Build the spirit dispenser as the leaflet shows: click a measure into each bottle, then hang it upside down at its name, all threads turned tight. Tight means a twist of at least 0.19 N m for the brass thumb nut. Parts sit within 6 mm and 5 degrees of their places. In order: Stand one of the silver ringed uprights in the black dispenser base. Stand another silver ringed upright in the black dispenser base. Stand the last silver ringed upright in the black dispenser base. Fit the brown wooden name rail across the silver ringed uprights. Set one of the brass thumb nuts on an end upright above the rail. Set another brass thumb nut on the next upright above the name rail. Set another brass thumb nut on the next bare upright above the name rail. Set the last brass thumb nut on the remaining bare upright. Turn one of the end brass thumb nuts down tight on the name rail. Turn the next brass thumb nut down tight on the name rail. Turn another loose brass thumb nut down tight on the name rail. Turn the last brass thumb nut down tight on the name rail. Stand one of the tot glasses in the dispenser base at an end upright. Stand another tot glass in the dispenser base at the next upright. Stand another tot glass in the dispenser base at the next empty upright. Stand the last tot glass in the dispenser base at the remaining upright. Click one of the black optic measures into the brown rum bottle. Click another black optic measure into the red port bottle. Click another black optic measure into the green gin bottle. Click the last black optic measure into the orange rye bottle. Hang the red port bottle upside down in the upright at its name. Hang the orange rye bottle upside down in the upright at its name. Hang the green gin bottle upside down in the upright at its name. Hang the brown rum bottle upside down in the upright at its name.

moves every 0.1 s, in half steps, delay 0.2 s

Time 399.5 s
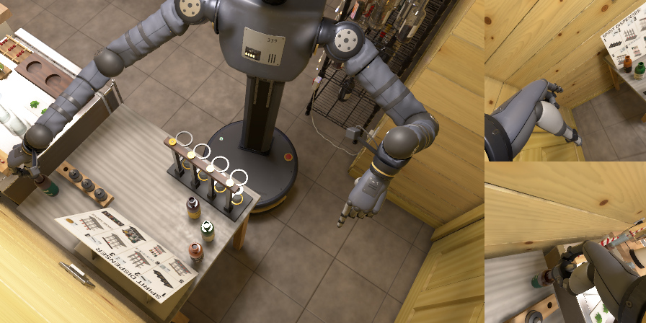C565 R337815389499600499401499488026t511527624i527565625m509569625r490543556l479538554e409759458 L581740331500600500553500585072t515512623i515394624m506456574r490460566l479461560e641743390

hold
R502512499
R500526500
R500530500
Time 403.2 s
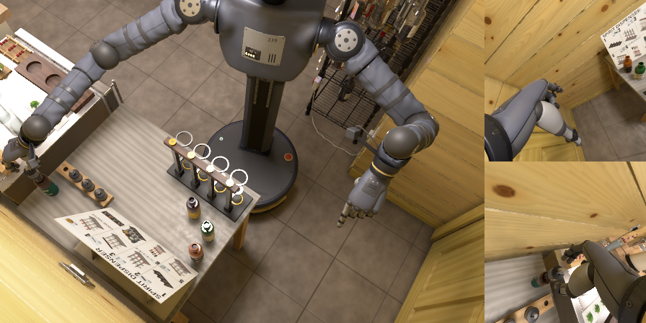C565 R342801387497600499401497483049t514515624i524579625m506579625r490540566l479539559e406755463 L581740331500600500553500585072t515512623i515394624m506456574r490460566l479461560e641743390

R585546481501474502500
R584558487502474499500
R583562490502474499500
R583564492501472497500e508518523
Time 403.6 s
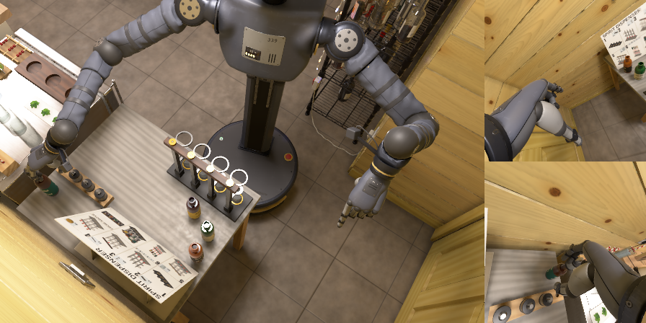C565 R360808382495600499406495465049t514515624i524579625m506579625r490540566l479539559e407759470 L581740331500600500553500585072t515512623i515394624m506456574r490460566l479461560e641743390

R581564496501472494500e507516522
R573566499501474494500e510518515
R563566498501478494500
R542552499501484494500
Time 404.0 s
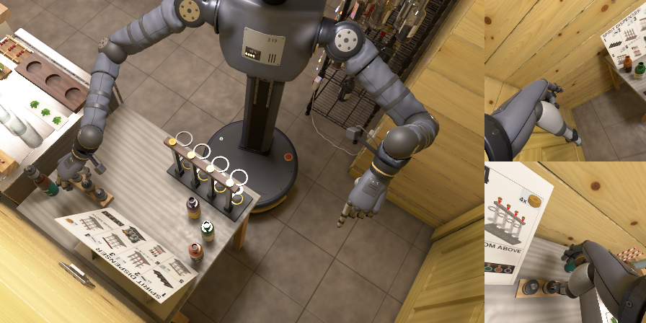C565 R379822381497600499416497447049t514515624i524579625m506579625r490540566l479539559e409764475 L581740331500600500553500585072t515512623i515394624m506456574r490460566l479461560e641743390

R523536499501492497500
R509518499
R502504499
R500498500500500500500
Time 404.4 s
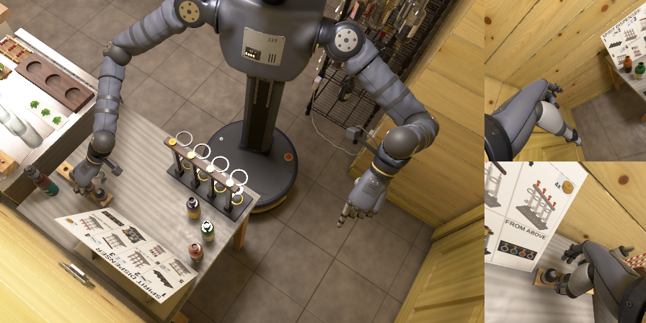C565 R387833381500600500421500438049t514515624i524579625m506579625r490540566l479539559e412768476 L581740331500600500553500585072t515512623i515394624m506456574r490460566l479461560e641743390

hold
hold
R498512501
R498526501
R500546500
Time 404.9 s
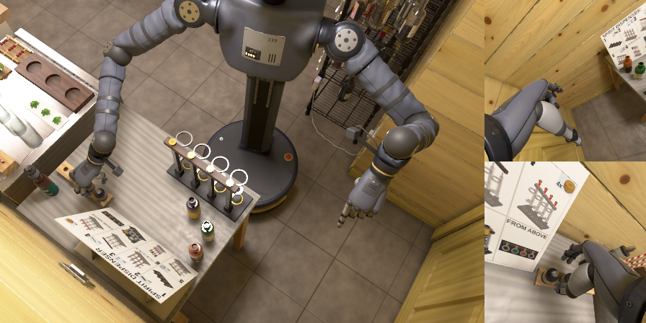C565 R387833381500600500421500438049t514515624i524579625m506579625r490540566l479539559e412768476 L581740331500600500553500585072t515512623i515394624m506456574r490460566l479461560e641743390

R502560499
R502560499
R500550500
R500536500
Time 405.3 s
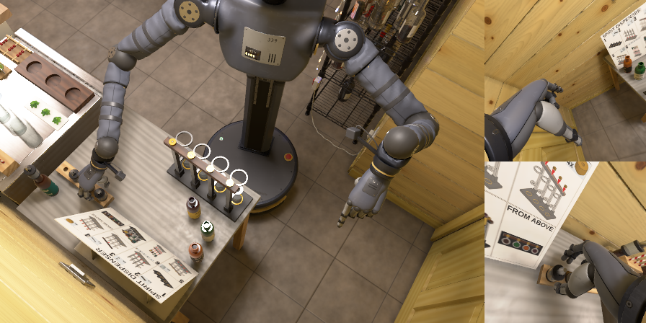C565 R387844381500600500421500438049t514515624i524579625m506579625r490540566l479539559e415772474 L581740331500600500553500585072t515512623i515394624m506456574r490460566l479461560e641743390

R501520502
R501508502
hold
R500500500
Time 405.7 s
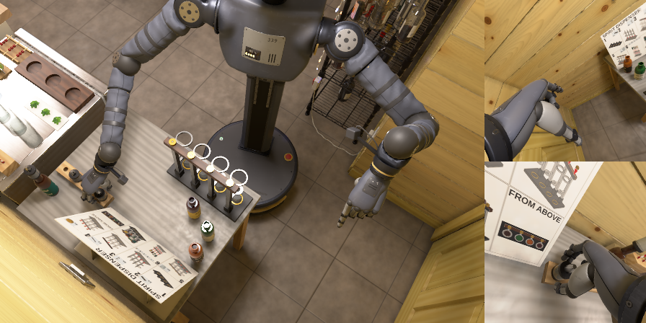C565 R387850381500600500421500438049t514515624i524579625m506579625r490540566l479539559e418775472 L581740331500600500553500585072t515512623i515394624m506456574r490460566l479461560e641743390

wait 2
Rt501504500i500496500m500496500
Rt501505500i500495500m500495500
Ri500495500m500495500
Rt500504500i500495500m500495500
Rt500504500i500495500m500495500
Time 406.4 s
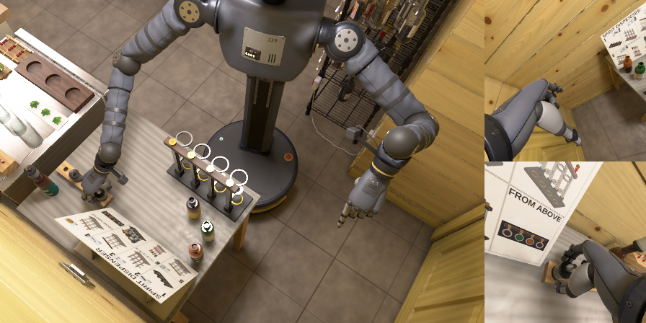C565 R387851381500600500421500438044t515517625i524576625m506576625r490540566l479539559e418776472 L581740331500600500553500585072t515512623i515394624m506456574r490460566l479461560e641743390

Rt500504500i500495500m500495500
Rt500504500i500495500m500495500
Rt500505500i500495500m500501500
Rt500510498i499495499m500495498r500501499
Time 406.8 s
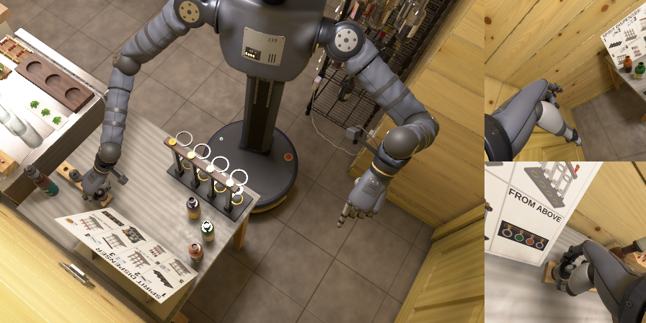C565 R387851381500600500421500438033t515522625i524570625m506571625r490540566l479539559e418776472 L581740331500600500553500585072t515512623i515394624m506456574r490460566l479461560e641743390

Rt503533488i498484495m499484493r500500498l500500498
Rt505542481i497478492m499478491r500500497
Rr500500497l501500497
Rt505541481i496477491m499477490r500500497
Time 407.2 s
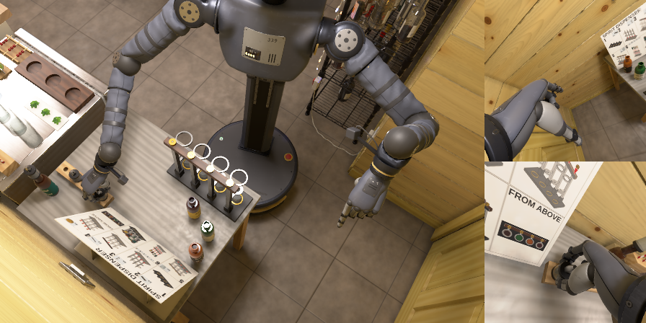C565 R387851381500600500421500438029t515525624i524568626m506570625r490540565l479539559e418776472 L581740331500600500553500585072t515512623i515394624m506456574r490460566l479461560e641743390

Rr500500497l501501498
Rr500500497l500500498
hold
Rm500478491r500500497l500500498
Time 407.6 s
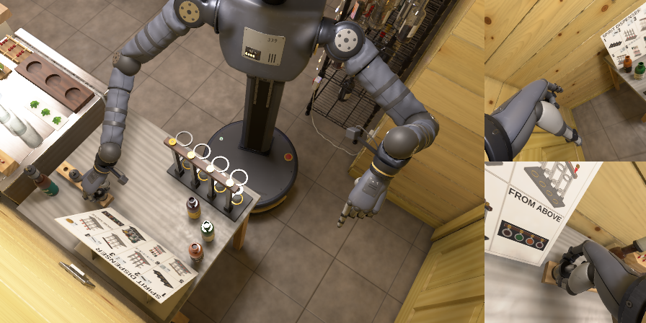C565 R387851381500600500421500438027t515526624i523567625m506569625r490540562l479540556e418776472 L581740331500600500553500585072t515512623i515394624m506456574r490460566l479461560e641743390

hold
hold
Rr500501498l500501498
hold
hold
Rt504541481l502497502
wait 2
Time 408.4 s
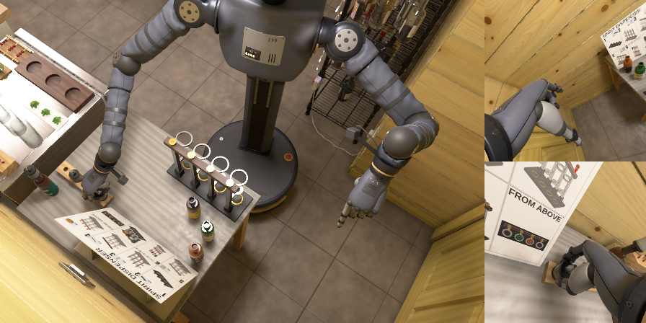C565 R387851381500600500421500438027t515526624i523567625m506569625r491541557l479539553e418776472 L581740331500600500553500585072t515512623i515394624m506456574r490460566l479461560e641743390

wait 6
R500492500
R500480500500498500500
R507462500500496500500
R521450499500492500500
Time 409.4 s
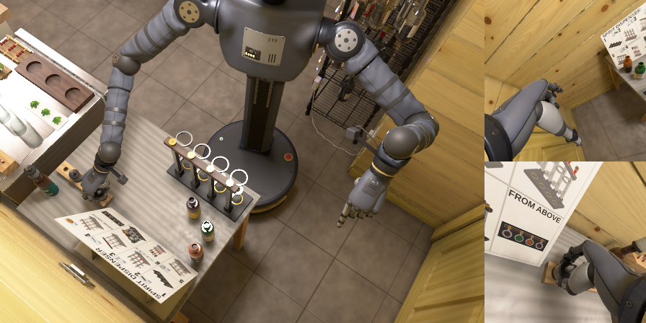C565 R387849380500600500421500438027t515526624i523567625m506569625r491541557l480538554e418775472 L581740331500600500553500585072t515512623i515394624m506456574r490460566l479461560e641743390

R542444495503486501500
R565446490503480501500e484482508
R583456485504478502500e491488501
R594464483504478502500
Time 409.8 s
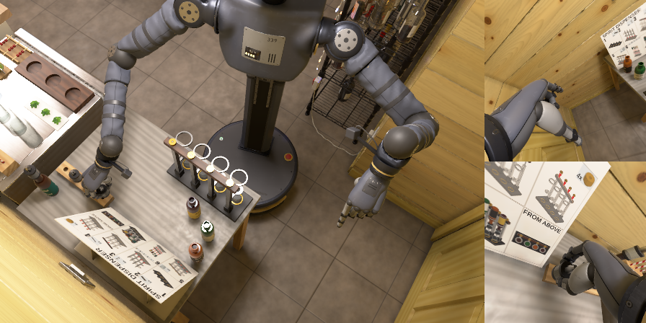C565 R394838380499600500427500432027t515526624i523567625m506569625r491541557l480538554e415772475 L581740332500600500553500585072t515512623i515394624m506456574r490460566l479461560e641743390

R597468481503478501500
R597468481504476500500
R597466481503476501500
R594464480502478499500
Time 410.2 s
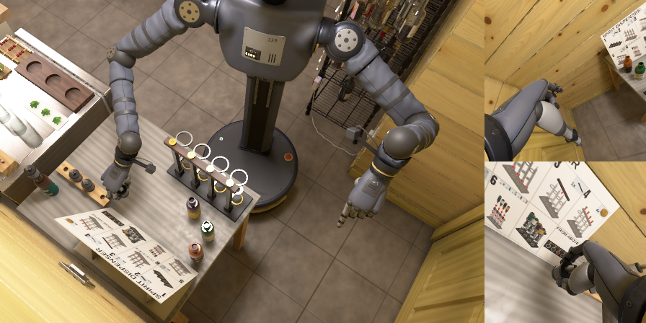C565 R414830376497600503440501420027t515526624i523567625m506569625r491541557l480538554e415771474 L581740331500600500553500585072t515512623i515394624m506456574r490460566l479461560e641743390

R594462480501478497500
R594458480499478498500e510506467
R594458483499478498500e511504465
R592456484497478499500
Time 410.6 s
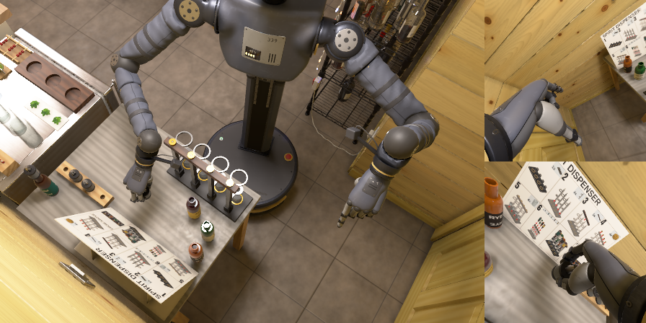C565 R436822372497600503455501411027t515526624i523567625m506569625r491541557l480538554e417774469 L581740331500600500553500585072t515512623i515394624m506456574r490460566l479461560e641743390

R593458486496478498500
R591460487496478498500
R590470488497478499500
R582482491497478499500
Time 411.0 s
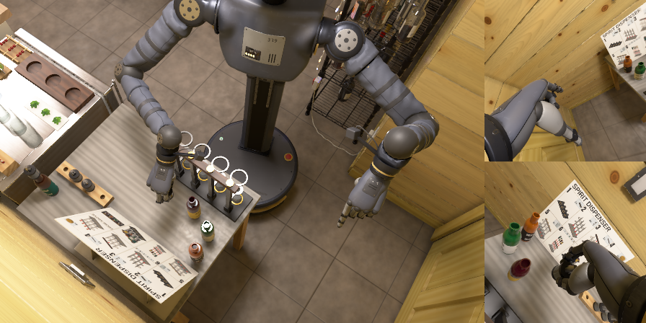C565 R456813368498600500470500405027t515526624i523567625m506569625r491541557l480538554e421776461 L581740331500600500553500585072t515512623i515394624m506456574r490460566l479461560e641743390

R560496493498482497500
R534504497499488498500
R514506500
R503502501
